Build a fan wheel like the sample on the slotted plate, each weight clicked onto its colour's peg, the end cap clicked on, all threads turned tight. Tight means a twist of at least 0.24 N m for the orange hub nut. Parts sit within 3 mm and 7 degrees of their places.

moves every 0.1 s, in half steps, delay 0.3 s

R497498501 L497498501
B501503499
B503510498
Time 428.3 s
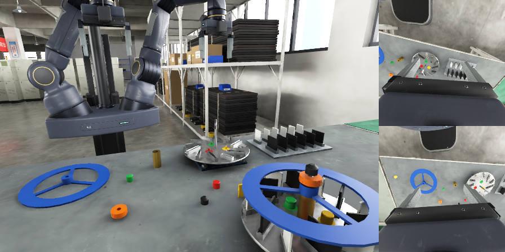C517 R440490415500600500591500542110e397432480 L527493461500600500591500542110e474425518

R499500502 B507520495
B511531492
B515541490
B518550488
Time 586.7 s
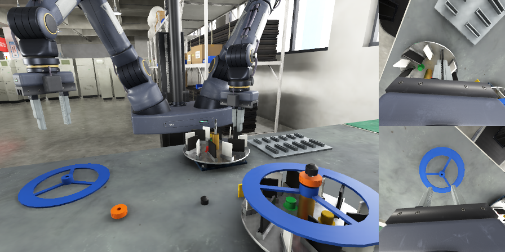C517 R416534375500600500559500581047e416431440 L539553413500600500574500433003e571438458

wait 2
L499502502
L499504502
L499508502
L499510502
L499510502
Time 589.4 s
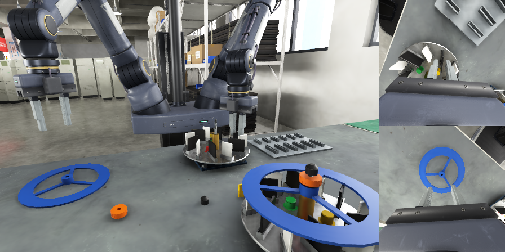C517 R416536375500600500562500578047e416432438 L539554413500600500574500433019e571438458

R499590504 L564434534500490500540
R501584503 L591460551500484500540
R502562501499500502500 L609484561500482500530
R502536501 L618494565500480500500
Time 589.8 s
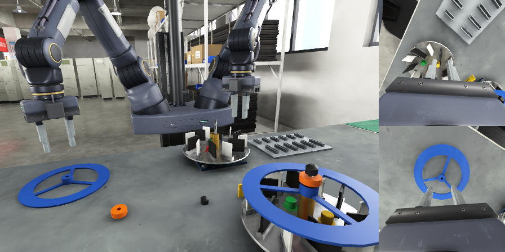C517 R416551375500600500571500570047e416436430 L542539415500600500575500434033e572433469

R501514503 L621498567500480500500
L620500569500480500500
L617500566501480498500
L618500565503480499500
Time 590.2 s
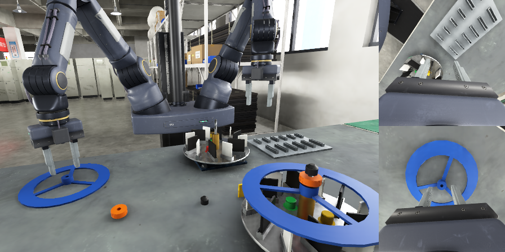C517 R416565375500600500572500570047e416443421 L562534426500600499582500443059e575428488

L601498555501484498500
L581498544501486498500
L553500532
L526500515500496500500
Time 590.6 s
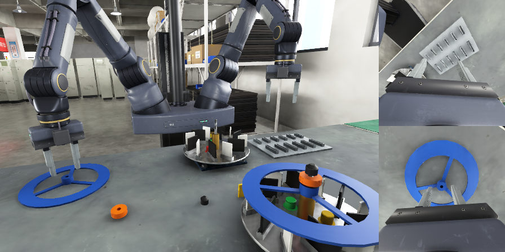C517 R416565375500600500572500569047e416443421 L586534439500600500590500456077e573427500

L508498506
hold
hold
hold
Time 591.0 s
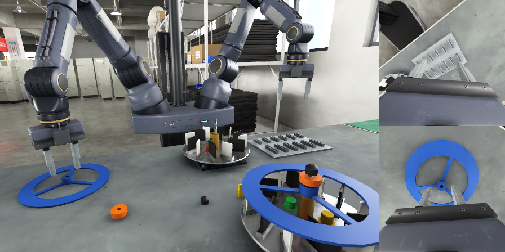C517 R416565375500600500572500569047e416443421 L599534446500600500593500462077e573427502

hold
L499500502
L497500501
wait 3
R499508502
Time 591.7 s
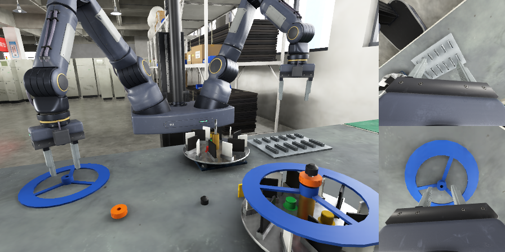C517 R416565375500600500572500570047e416443421 L598534446500600500593500462077e573427502

R497516501
R498524499
R500526500
R501524503
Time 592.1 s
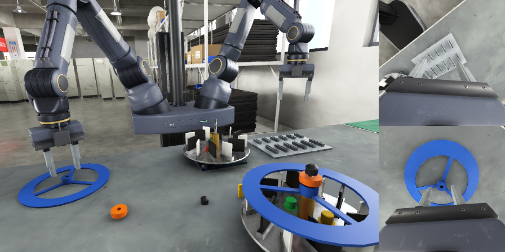C517 R416567375500600500572500570047e416444420 L598534446500600500592500462077e573427502

R499516502500500500460
R499506502500500500460
R500500500500500500460
R501498503
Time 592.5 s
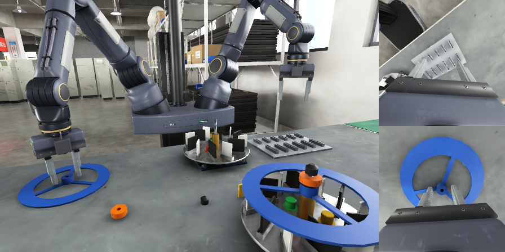C517 R416572375500600500572500569047e415446417 L598534446500600500593500462077e573427502

R501498503500500500466
hold
hold
R500486500
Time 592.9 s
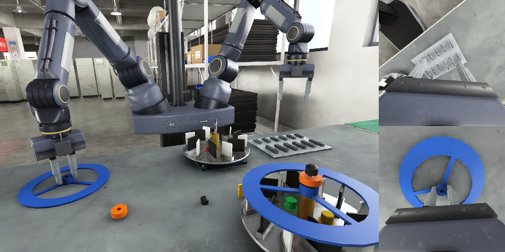C517 R416572375500600500572500569026e415447416 L598534446500600500593500462077e573427502

R503468502
R520436506498496499500
R543408515500488500500
R581390527500478500500
R611392536500470500500
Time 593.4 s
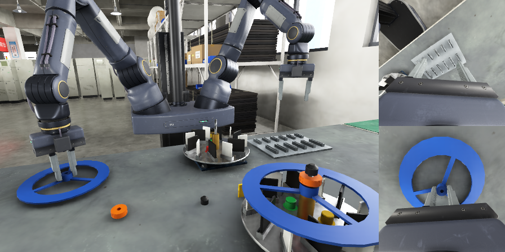C517 R416568375500600500572500570026e416445418 L598534446500600500593500462077e573427502

R633398543500466500500
R641408546500464500500
R641438546501462498500
R642468545501462498500
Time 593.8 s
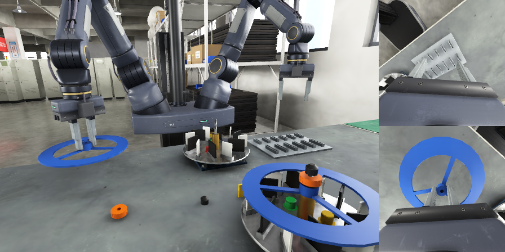C517 R434547380500600499559501580026e420434432 L598534446500600500593500462077e573427502

R645490547503462499500
R642498545500464500500
R643500546500462500500
R642500548501462498500
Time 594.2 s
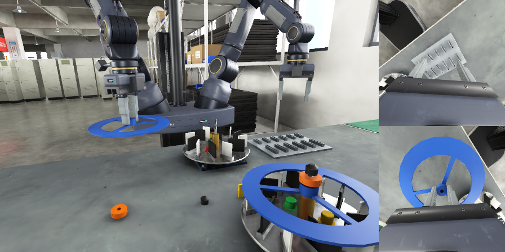C517 R466536391500600500534500594026e427429438 L598534446500600500593500462077e573427502

R641498546501462498500
R637498544499464497500
R630500541498466499500
R617500538500470500500
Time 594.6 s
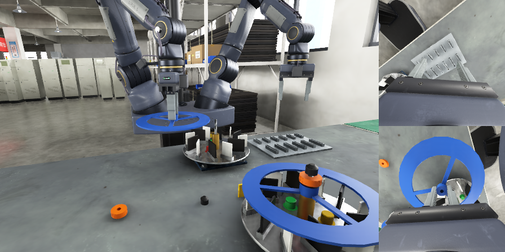C517 R492536399499600500511500599026e437430433 L599534446500600500593500462077e573427502

R583498528501478498500
R546498517501486498500
R515498506
hold
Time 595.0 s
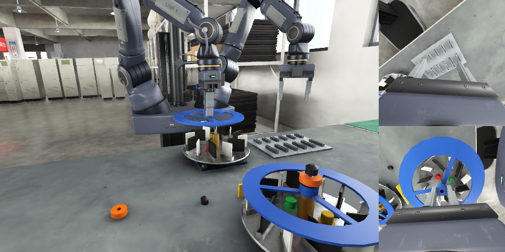C517 R517536407499600500487500599026e454433427 L599534446500600500593500462077e573427502

R497504501
R497510501
R497510501
hold
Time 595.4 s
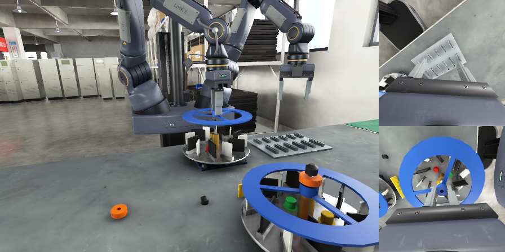C517 R521536408500600500484500599026e458435426 L599534446500600500592500462077e573427502

hold
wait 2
R496498502
R494498501
hold
